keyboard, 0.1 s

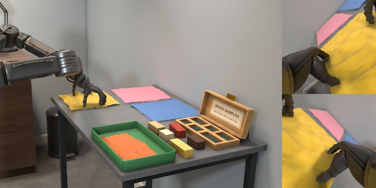R -214 601 1828, 2 100 1, 89 -2 45, 73, tips 13 -8 103, 18 71 105, 3 84 105, -10 65 102, -24 64 92. L -296 600 1995, 2 100 0, -90 2 -44, 68, tips 12 2 104, 17 -85 106, 4 -73 105, -11 -58 102, -23 -76 91. Base. Camera 1412, 0 29 96, 100 -2 0

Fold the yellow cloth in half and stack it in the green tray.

R> x20 thumb 0 3 1 index 0 -1 0 middle 0 -1 1 L> x2 ring 0 1 0
